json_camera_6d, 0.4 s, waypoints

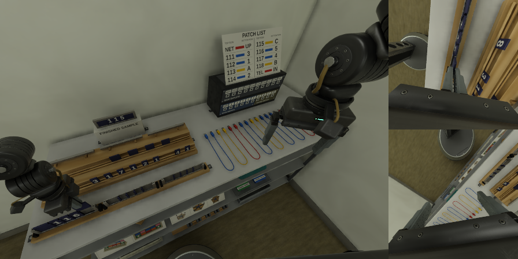R 244 36 383, 0 68 73, -97 -17 16, 110. L -425 271 555, 0 68 73, -40 -67 63, 4. Camera 710, 0 -68 -73
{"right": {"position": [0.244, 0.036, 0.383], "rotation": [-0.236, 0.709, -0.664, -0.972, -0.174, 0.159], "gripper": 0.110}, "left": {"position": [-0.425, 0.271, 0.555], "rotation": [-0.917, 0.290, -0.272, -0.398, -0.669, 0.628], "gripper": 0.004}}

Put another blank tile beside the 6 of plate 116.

{"right": {"position": [0.244, 0.036, 0.383], "rotation": [-0.236, 0.710, -0.664, -0.972, -0.174, 0.159], "gripper": 0.110}, "left": {"position": [-0.424, 0.274, 0.557], "rotation": [-0.917, 0.290, -0.272, -0.398, -0.669, 0.628], "gripper": 0.000}}
